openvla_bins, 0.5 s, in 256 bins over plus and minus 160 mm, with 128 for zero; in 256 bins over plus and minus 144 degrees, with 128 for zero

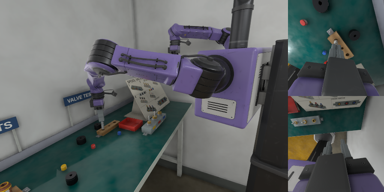R 212 -214 972, 5 96 28, 41 -27 87, 31. L -238 127 799, 5 96 28, -23 -26 94, 6. Base. Camera 419, -5 -96 -27

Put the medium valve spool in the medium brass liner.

128 128 128 128 128 128 84 190 84 142 128 128 128 0 128 128 128
